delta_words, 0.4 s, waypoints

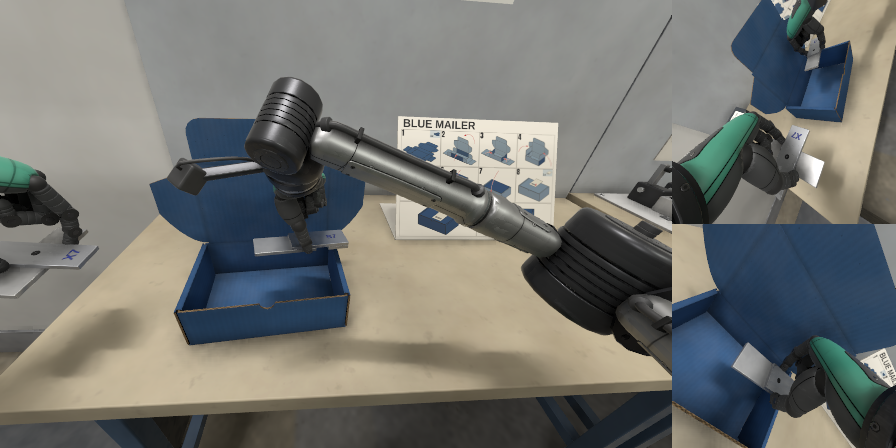R -42 246 350, 22 97 7, -27 -1 96, 23, tips 14 18 124, 17 67 126, 7 45 62, -10 43 56, -22 42 51. L -340 205 241, -1 100 0, -58 0 -81, 30, tips 14 -16 124, 14 -76 125, 6 -45 63, -10 -43 56, -22 -41 51. Base. Camera 377, 3 54 84, 100 -5 0

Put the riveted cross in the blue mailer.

R left 35 down 2 near 4 cw 1 tipright 1 close 15t502522496i502480494m500500500r500499500l500500501 L up 1 away 1 tipaway 0 close 15t502477495i503522495m500500500r500500500l500500500 B500500500
